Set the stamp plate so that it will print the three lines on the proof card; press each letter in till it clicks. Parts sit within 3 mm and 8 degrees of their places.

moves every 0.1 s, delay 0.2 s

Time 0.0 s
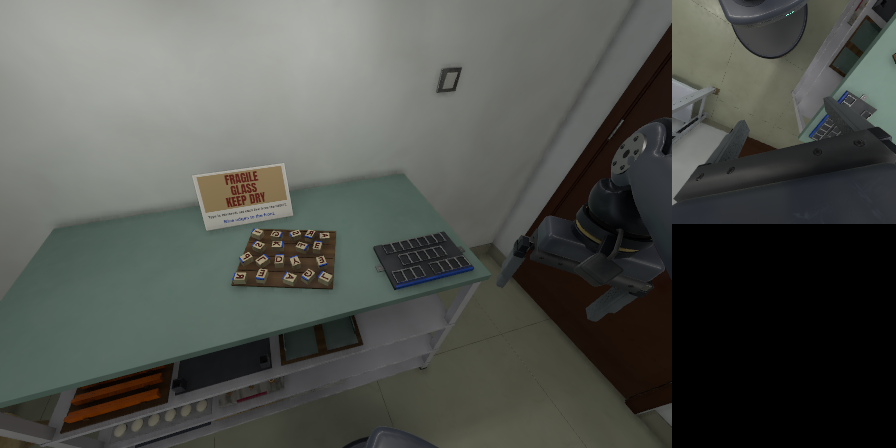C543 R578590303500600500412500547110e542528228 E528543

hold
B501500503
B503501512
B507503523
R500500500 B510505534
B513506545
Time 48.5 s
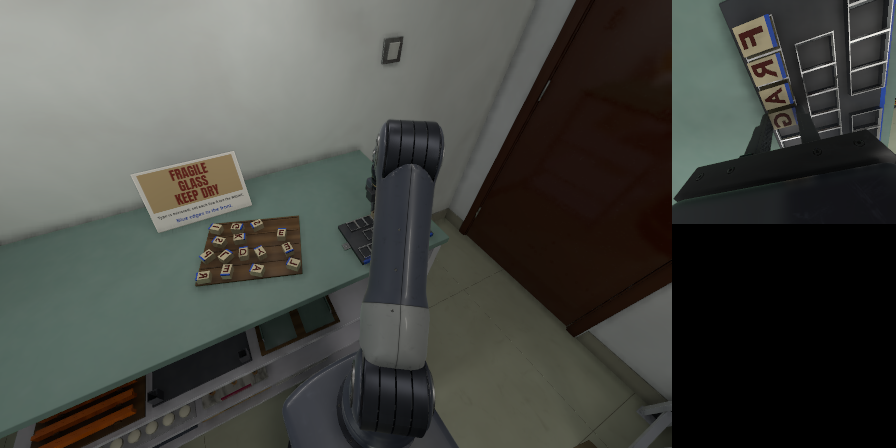C547 R534660411500600500544500410034e527557341 E474547

R499500497501499500512
hold
hold
R500499500500500500500
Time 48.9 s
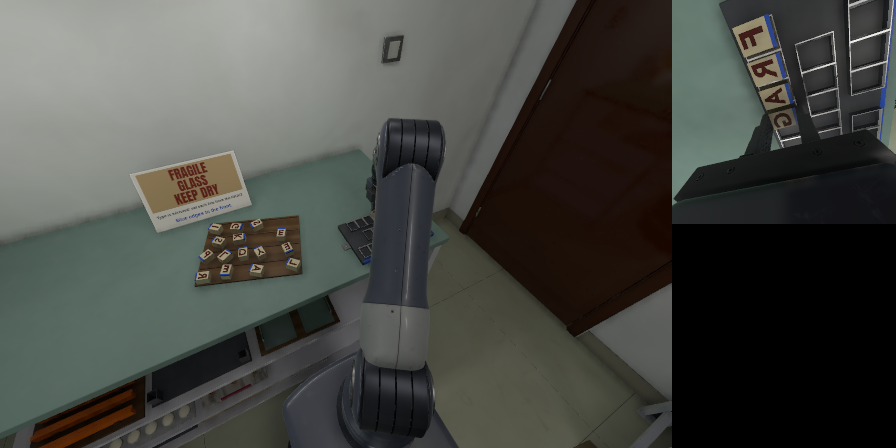C547 R534660409500600500544500410037e527556339 E474547

hold
R501499499
hold
hold
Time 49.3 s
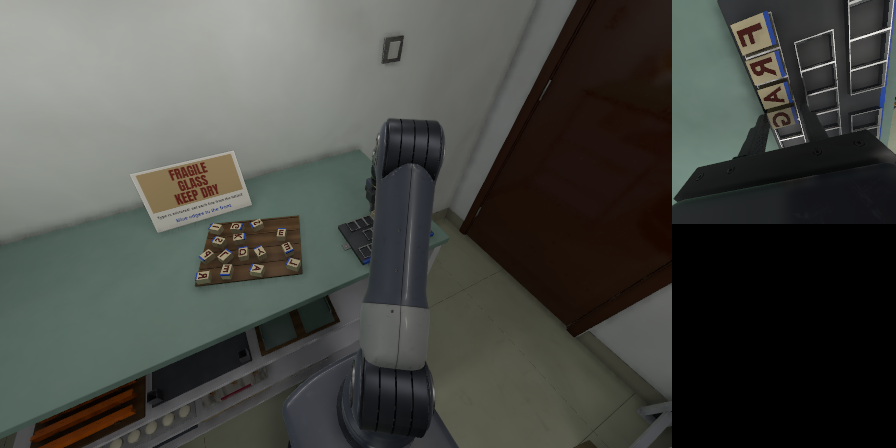C547 R534661409500600500544500410046e527556339 E474547

hold
R500490499
R497481499500501500500
R486478498500506500500
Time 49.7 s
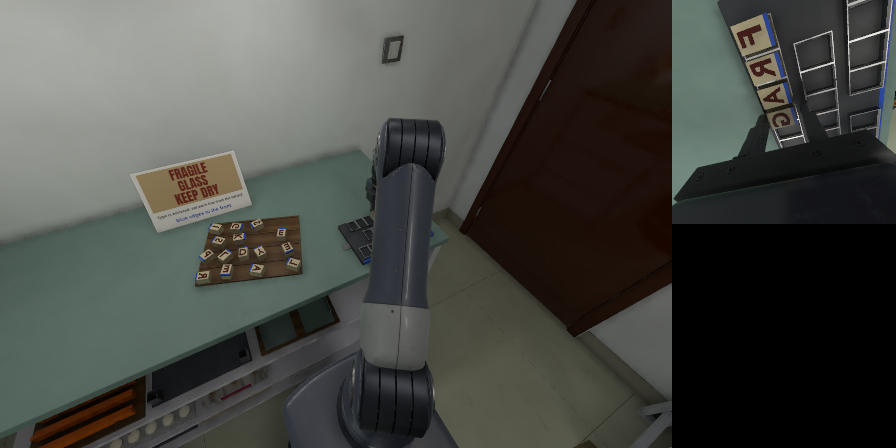C547 R534660409500600500544500410046e527556339 E474547

R472482496500511501500
R456486494500517501500
R445490493500522501500
R440493493499525501500
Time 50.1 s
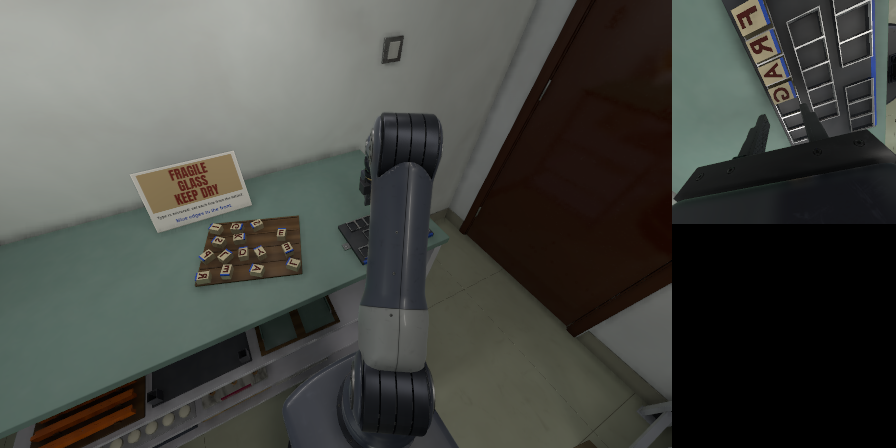C547 R528652409499600500536500407046e524552336 E474547

R439495493500528502500
R439496493500531502500
R440497492500532502500
R441498493500532502500
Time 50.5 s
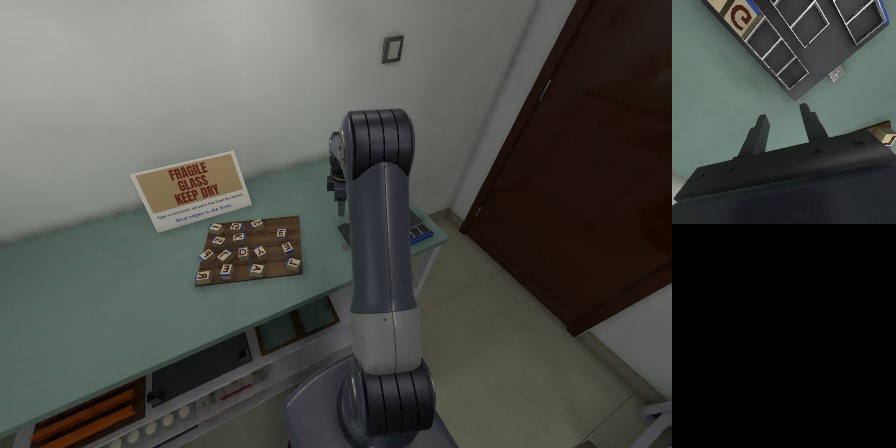C547 R499649405498600501494501400046e513549333 E474547

R441498493500533502500
R443498493500533501500
R444499493501532501500
R444500493501532502500
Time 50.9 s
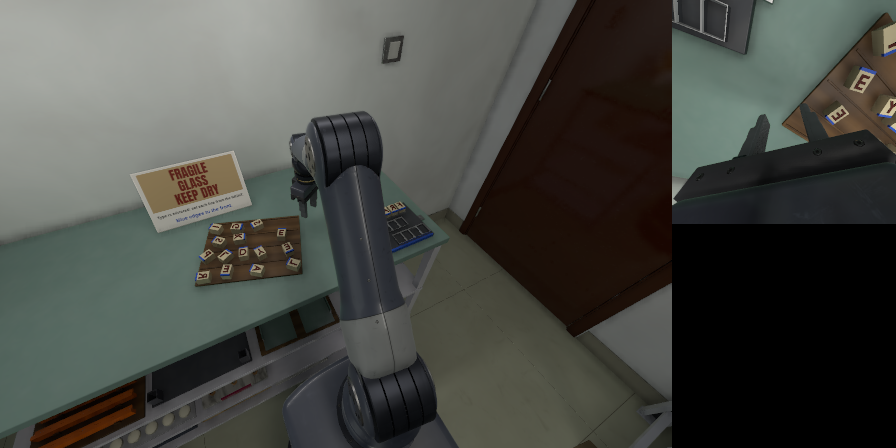C547 R474648403497600502448500414046e501550331 E474547

R445499493501532502500
R443499493501533501500
R441500493501533501500
R440501493501531501500
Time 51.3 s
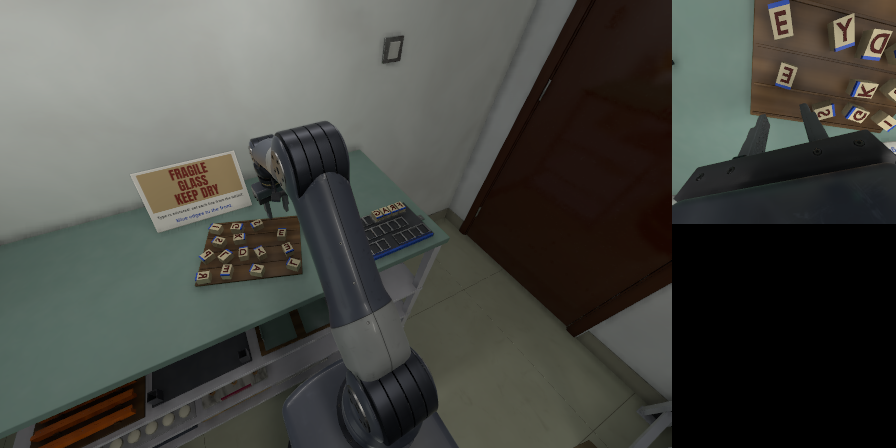C547 R449648400497600505415500448046e490554331 E474547

R441502493501530501500
R441504492501528501500
R443505492501526501500
R451506494501521501500
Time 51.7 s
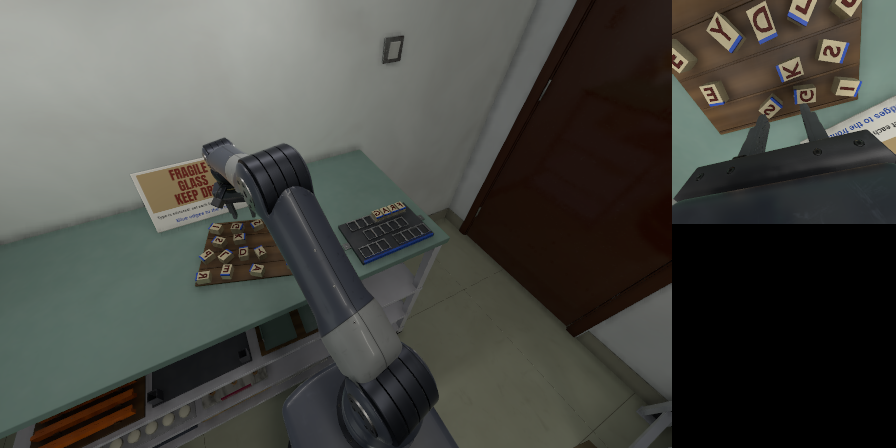C547 R426649398500600507401501486046e475563331 E474547

R460508495501516501500
R475510497501510501500
R486510498501506501500
R496505500
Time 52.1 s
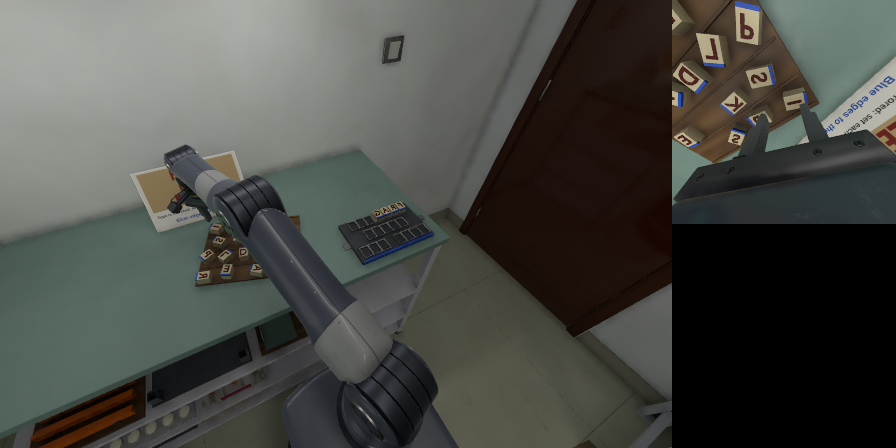C547 R403652395502600508402500520046e462578332 E474547

R500501500
R501499499500500500500
hold
hold
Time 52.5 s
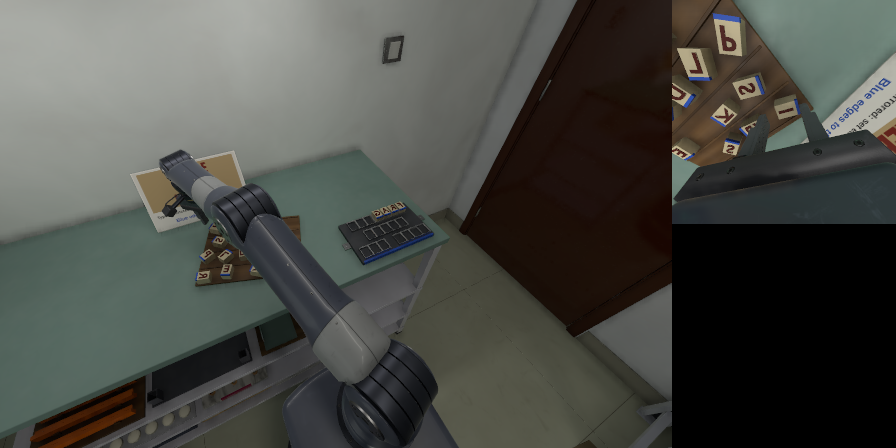C547 R400655395502600509403500524046e460583332 E474547

R502499500
hold
R502499500
R503499501
hold
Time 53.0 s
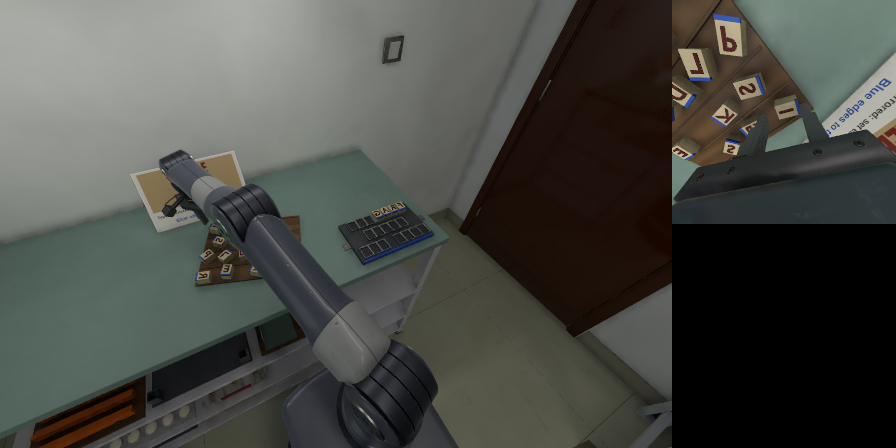C547 R400655395502600509403500524046e459583332 E474547

hold
hold
R500500500
R498502501
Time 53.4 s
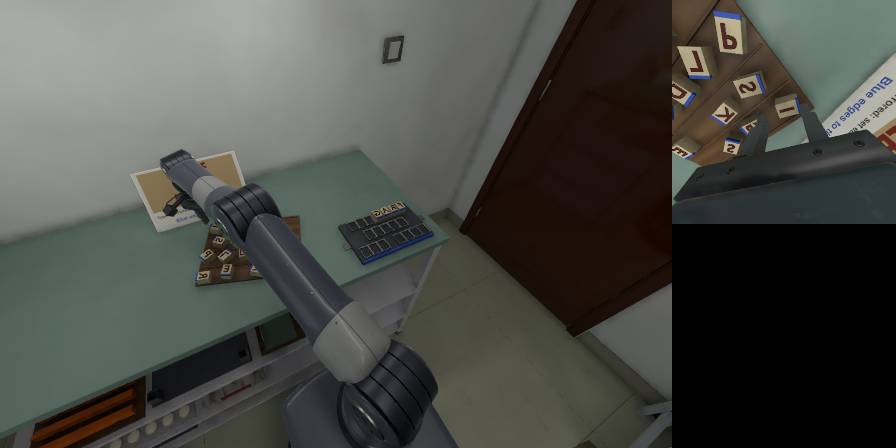C547 R401655395502600509403500524046e460583332 E474547

R497504502
R498504502
R499505500
R501507499
